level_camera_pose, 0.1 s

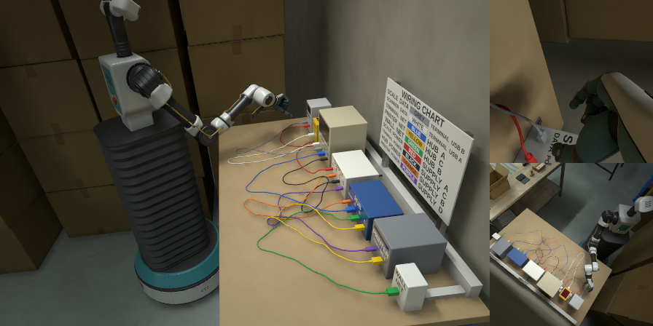R 150 713 1568, 74 67 7, -9 -1 100, 33, tips 15 13 124, 15 80 125, 6 43 74, -10 40 66, -22 39 59. Base. Camera 1658, -6 53 84, 99 10 0
R537678642574567507491499600033t500500500i500500500m500500500r500500500l500500500 B500500500

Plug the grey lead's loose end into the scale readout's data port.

R525675641573568507491499600033i500499500m500500499
